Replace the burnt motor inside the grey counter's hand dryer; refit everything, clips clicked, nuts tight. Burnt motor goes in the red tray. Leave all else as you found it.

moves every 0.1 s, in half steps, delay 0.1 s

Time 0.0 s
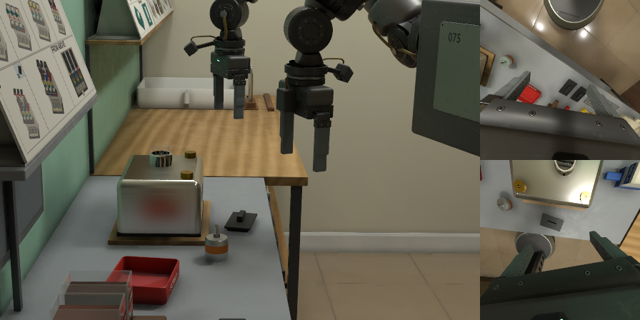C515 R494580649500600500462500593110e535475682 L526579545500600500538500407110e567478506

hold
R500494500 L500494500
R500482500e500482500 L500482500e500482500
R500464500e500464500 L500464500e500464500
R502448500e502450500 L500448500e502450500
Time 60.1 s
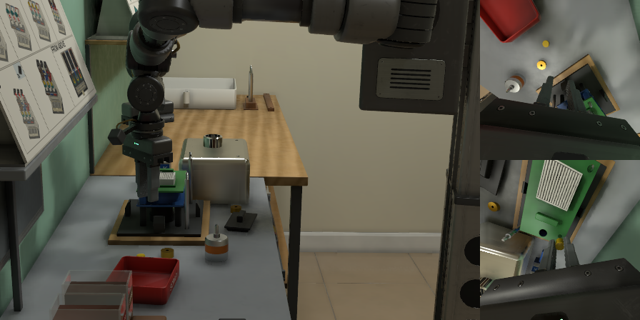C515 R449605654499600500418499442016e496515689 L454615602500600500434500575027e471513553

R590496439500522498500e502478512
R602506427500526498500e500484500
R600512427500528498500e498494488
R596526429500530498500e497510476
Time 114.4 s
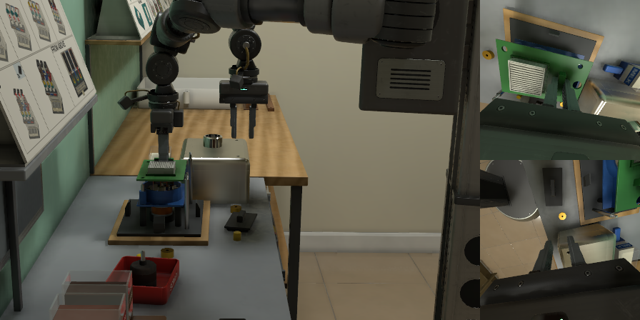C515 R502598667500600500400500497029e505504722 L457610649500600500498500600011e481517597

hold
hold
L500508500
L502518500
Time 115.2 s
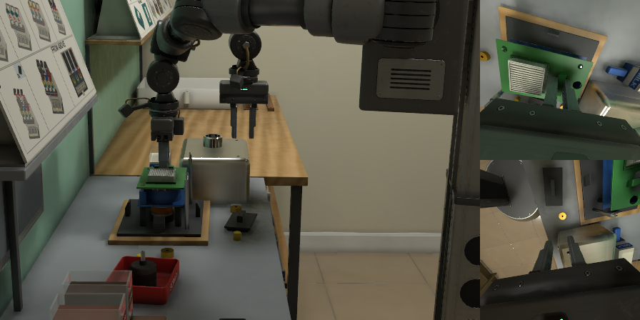C515 R502598667500600500400500497029e505504722 L457615649500600500498500600011e481520598

hold
hold
hold
L500502500500500500513
hold
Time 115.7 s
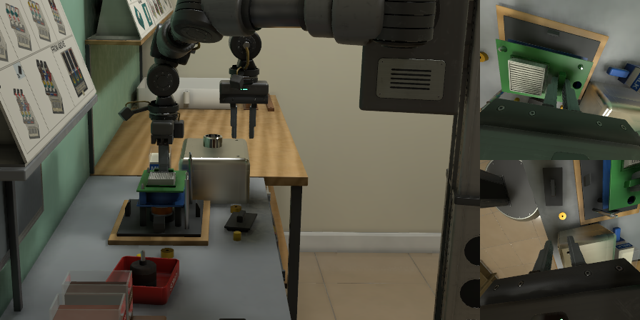C515 R502598667500600500400500497029e505504722 L457616649500600500498500600011e481521598

hold
hold
R500508490 L500486498
R499522470 L500464498
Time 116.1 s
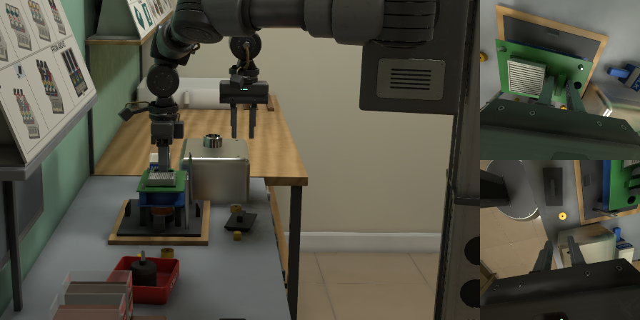C515 R502598667500600500400500497029e505505722 L457616649500600500498500600024e481521598

R498540444 L498440484500494500500
R496554422e466542417 L497430456500484500500e476442445
R497562408 L494442420500470500503
R497564402 L493472394500460498500
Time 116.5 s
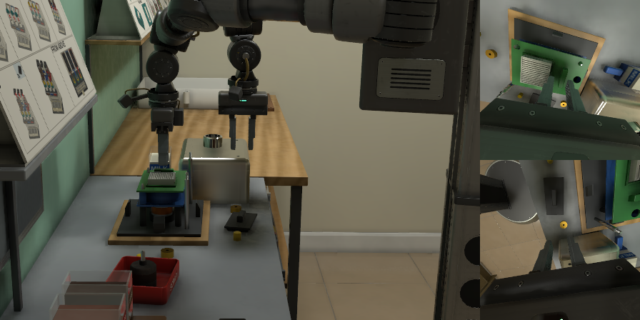C515 R501606656500600500400500497029e499512707 L457605644499600500491500600024e477511588

R497566404500502500500 L491504380500452498500
R495568406 L492524378500446498500
R497568406 L491540382500442500503
R497566406 L491552388500442500500
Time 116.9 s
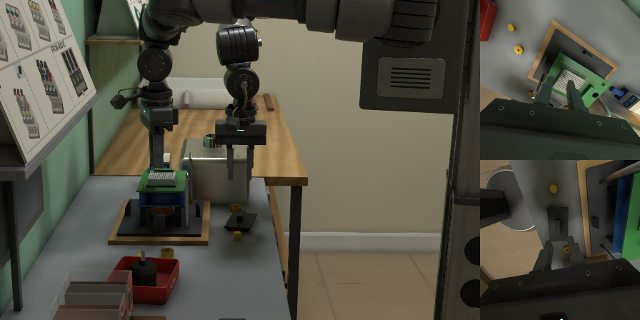C515 R500619637500600500400500498029e496525688 L455606621500600500459500591030e471514565

R497560412e505546408 L493564392500442500500e495544406
R496552424 L495572398500444500500
R498538446 L495576404500446500500
R499522468 L493578406498452500500
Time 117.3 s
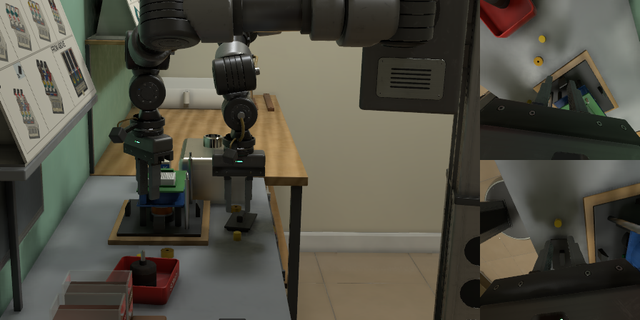C515 R500631620500600500400500498029e497533673 L454619600500600500428500569030e471524547

R500510486 L492572414498460500500
L496558430500474500500
L497538454500484500500
L499516478
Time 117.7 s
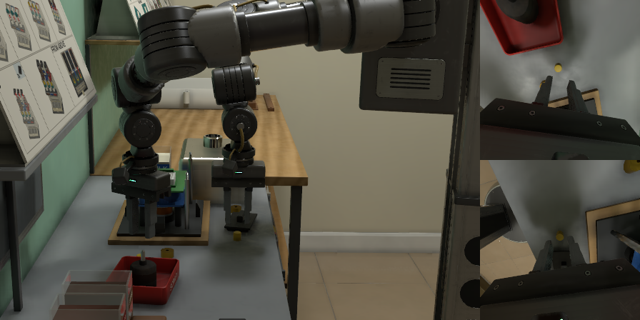C515 R500633617500600500400500498029e498534671 L452632585500600500413500550030e473532536

hold
hold
hold
R500516500 L500500500
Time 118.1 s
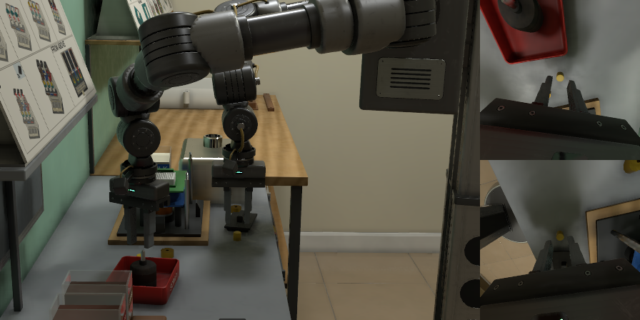C515 R500633618500600500400500498029e498534671 L452633583500600500412500548030e473532536

R498532498
R500542500
R500536500e508534498
R502528500e508534502
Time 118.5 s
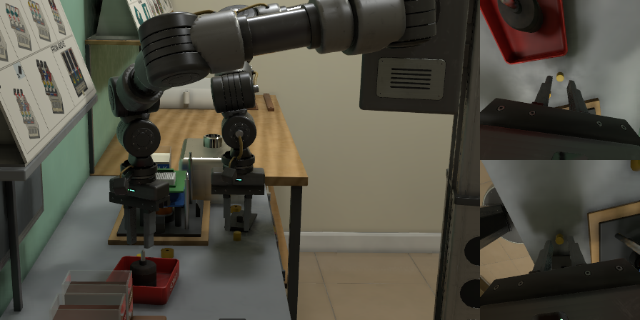C515 R499639617500600500400500498029e499540670 L452633583500600500412500548030e473532536

R500518500e506526504
R500510500e504518504
hold
R500500500
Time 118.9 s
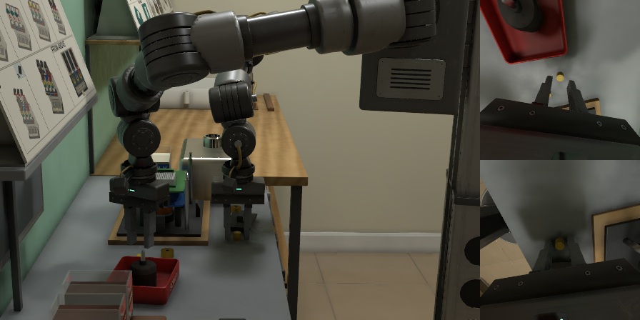C515 R499642617500600500400500498029e500543671 L452633583500600500412500548030e473532536

R500500500500500500479
hold
hold
hold
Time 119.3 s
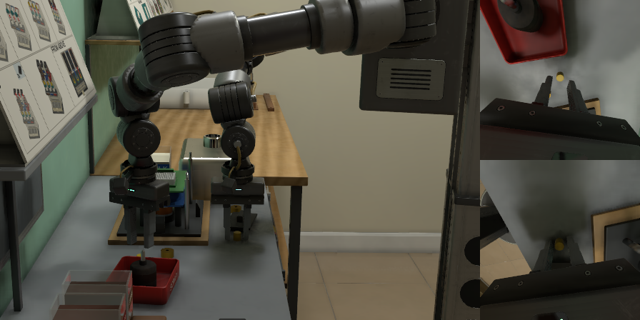C515 R499642617500600500400500498017e500544671 L452633583500600500412500548030e473532536

hold
hold
R502496500
R500476502500498500500
R496448504500496500500
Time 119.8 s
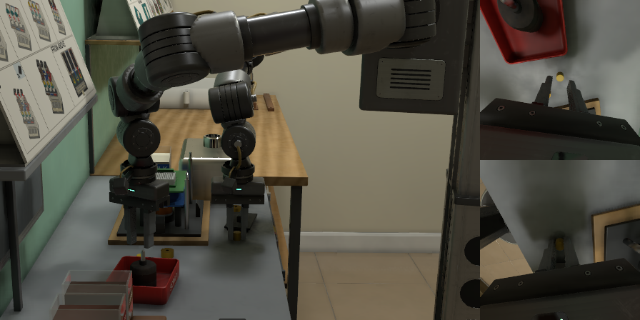C515 R500641617500600500400500498016e499543671 L452633583500600500412500548030e473532536

R482420513500490500500
R465404525500484500500
R443404542500478500500
R428414552500474498500
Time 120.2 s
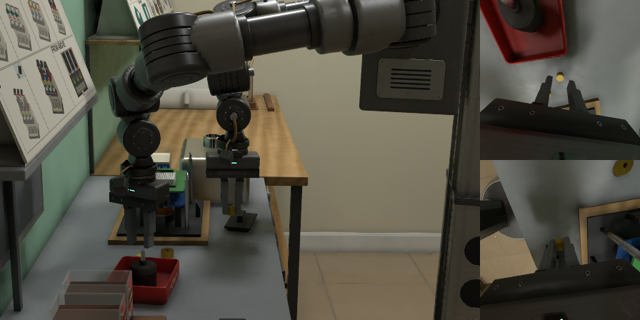C515 R494624622499600500401499488016e496530677 L452633583500600500412500548030e473532536

R418424560500472498500e493422550
R416430562500470500500
R414432562500468500500
R412438563502468500500
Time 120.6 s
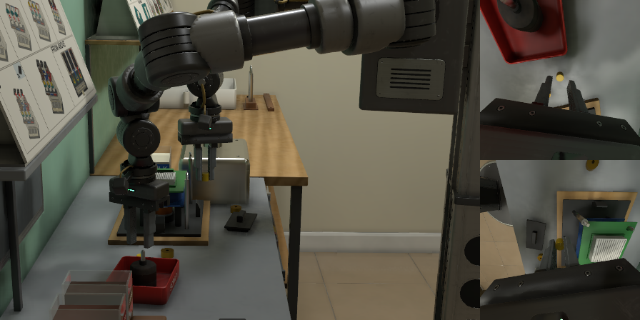C515 R477610634500600499405500468016e496516686 L452633583500600500412500548030e473532536

R408458567502468500500
R404482571500470502500
R400494573500472502500
R402502571500474502500
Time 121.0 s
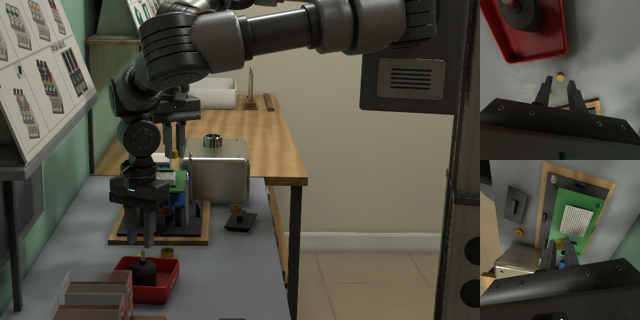C515 R459604647501600500414500450016e496510690 L452633583500600500412500548030e473532536

R424520554500478502500
R451538535500484502500
R480542513
R494530504502496500500
